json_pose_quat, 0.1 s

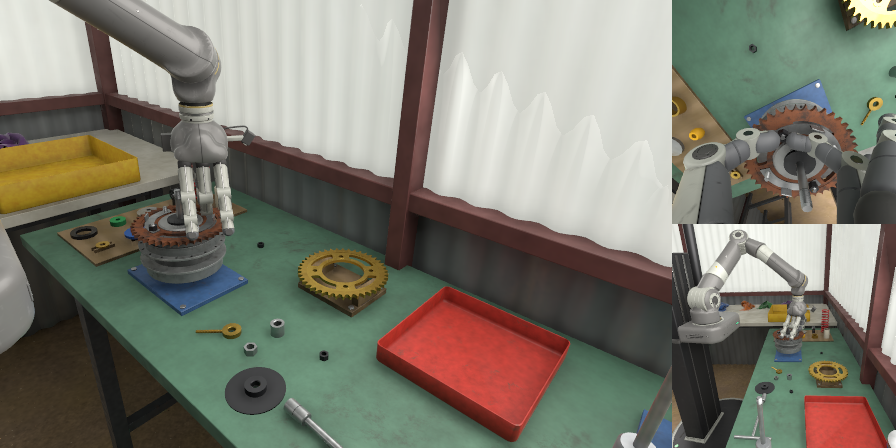R 487 175 880, 0 0 -100, -38 -92 0, 7, tips 0 -17 158, 30 121 160, 0 13 159, -30 119 162. Base. Camera 140 -581 1243, 61 66 -44, 75 -66 5
{"arm": {"position": [0.487, 0.175, 0.880], "rotation": [0.000, 0.981, -0.194, 0.000], "gripper": 0.007, "thumb": [0.000, -0.017, 0.158], "index": [0.030, 0.121, 0.160], "middle": [0.000, 0.013, 0.159], "ring": [-0.030, 0.119, 0.162]}, "base": [0.000, 0.000, 0.000]}

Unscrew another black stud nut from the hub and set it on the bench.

{"arm": {"position": [0.488, 0.174, 0.880], "rotation": [0.000, 0.999, 0.043, 0.000], "gripper": 0.000, "thumb": [0.000, -0.013, 0.156], "index": [0.030, 0.116, 0.164], "middle": [0.000, 0.008, 0.157], "ring": [-0.030, 0.118, 0.162]}}
